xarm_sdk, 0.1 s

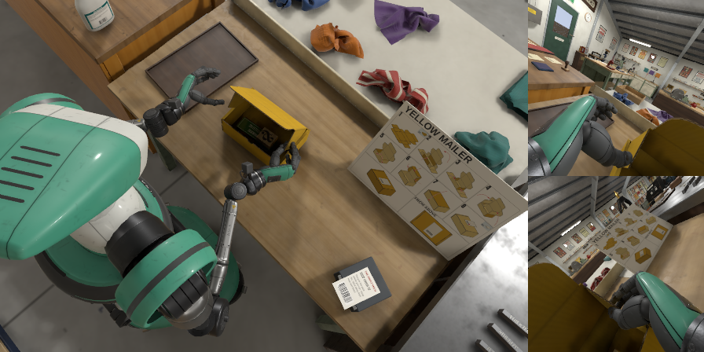R 509 -102 129, 87 46 -19, 46 -89 0, 0, tips 15 38 123, 20 53 125, 4 52 125, -12 55 120, -26 50 109. L 469 168 177, 80 -45 -40, -55 -81 -21, 76, tips 15 -1 124, 21 -92 125, 4 -92 125, -12 -93 122, -27 -94 107. Base. Camera 82 -346 1183, 27 20 -94, 71 -70 5
right.set_servo_cartesian([508.7, -102.1, 129.4, 179.9, -79.2, 27.8])
right.set_gripper_position(0)
right.move_thumb(15.1, 38.2, 123.4)
right.move_index(20.0, 52.6, 125.0)
right.move_middle(3.5, 52.5, 125.4)
right.move_ring(-12.2, 55.1, 120.3)
right.move_little(-26.0, 49.6, 109.2)
left.set_servo_cartesian([469.0, 168.3, 177.5, -152.8, -63.3, -59.1])
left.set_gripper_position(673)
left.move_thumb(15.2, -1.4, 124.3)
left.move_index(20.7, -92.4, 125.3)
left.move_middle(4.0, -92.3, 125.4)
left.move_ring(-12.5, -93.0, 121.6)
left.move_little(-27.5, -93.9, 107.4)
base.move(0.0, 0.0, 0.0)

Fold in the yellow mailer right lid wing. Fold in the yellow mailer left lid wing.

right.set_servo_cartesian([508.9, -102.2, 125.7, 181.5, -79.0, 26.5])
right.set_gripper_position(5)
right.move_thumb(17.0, 55.1, 116.7)
right.move_index(20.2, 41.2, 120.7)
right.move_middle(4.3, 45.4, 122.1)
right.move_ring(-12.2, 55.0, 120.3)
right.move_little(-34.0, 51.6, 110.2)
left.set_servo_cartesian([494.1, 184.2, 222.5, -149.3, -48.8, -69.5])
left.move_thumb(15.0, -0.9, 124.3)
left.move_index(20.7, -92.6, 125.3)
left.move_middle(4.1, -92.1, 125.4)
left.move_ring(-12.4, -93.1, 121.6)
left.move_little(-27.9, -94.6, 107.4)
